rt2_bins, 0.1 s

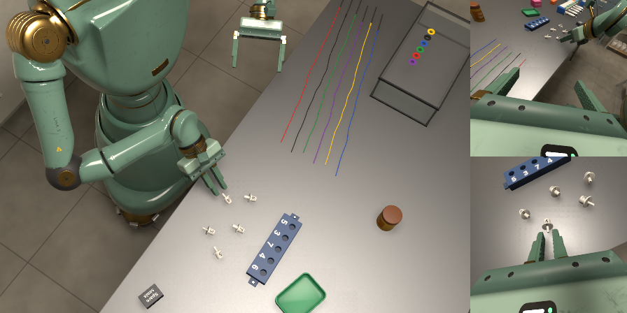R 476 -127 28, 69 -8 -72, -11 -99 0, 16. L 341 173 126, 51 -71 -48, -81 -58 -1, 110. Camera 828 -529 1376, -26 33 -91, 75 66 3

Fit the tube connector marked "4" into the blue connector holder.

0 131 128 126 128 125 128 228 128 128 128 128 128 128 0
